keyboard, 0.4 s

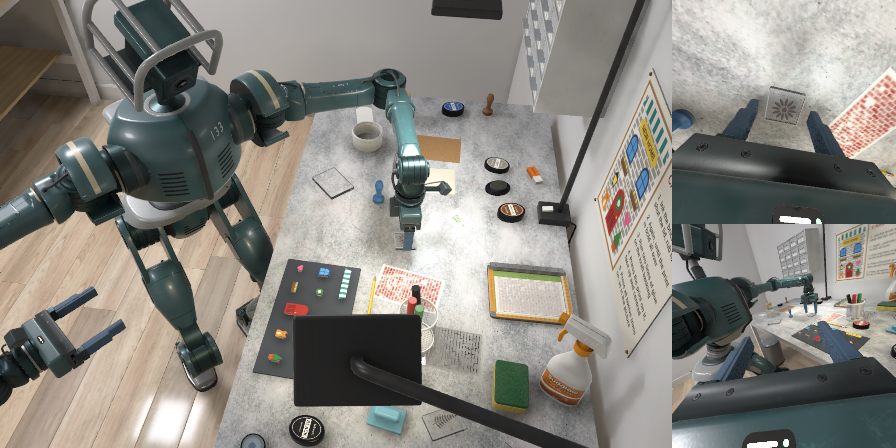R -429 847 584, 72 0 70, 70 0 -72, 90. L 154 1054 942, 1 100 0, 1 0 -100, 68. Base. Camera 1086, -1 73 68, 100 2 0

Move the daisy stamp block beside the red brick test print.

L> f15
